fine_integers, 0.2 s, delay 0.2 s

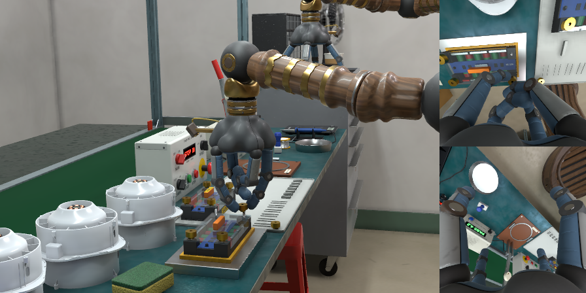R 621 -348 275, 0 0 -100, 0 100 0, 195, tips 0 -110 179, 109 0 179, 0 109 179, -109 0 179. L 611 491 89, 1 0 -100, 68 -74 0, 0, tips 0 -15 154, 19 0 181, 0 24 112, -16 0 180. Base. Camera 272 1627 426, 32 -93 -18, -95 -32 -3
62120,-34804,27538,-3,-31410,3,19540,0,-10963,17891,10938,2,17899,2,10943,17897,-10941,2,17898,61081,49133,8852,-29261,-11380,-107,0,0,-1525,15430,1912,32,18129,2,2393,11223,-1634,-7,18041,0,0,0

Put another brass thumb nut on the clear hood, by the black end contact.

62136,-34795,27532,-5,-31408,13,19540,0,-10956,17894,10935,2,17900,2,10935,17900,-10935,2,17900,61153,49071,8241,-29266,-11376,-82,0,0,-1806,15203,1214,-70,17830,2,2580,11265,-1542,-10,17930,0,-16,-1
